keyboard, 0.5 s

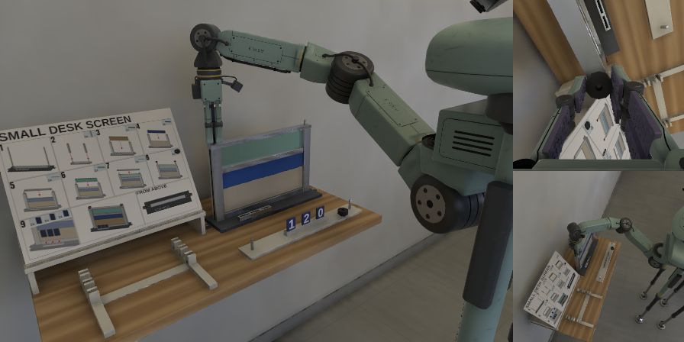R -124 240 958, 0 100 0, 22 0 -98, 30. Base. Camera 1310, -1 34 94, 100 3 0

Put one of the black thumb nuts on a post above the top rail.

> a1 r1 w1 e1 z11
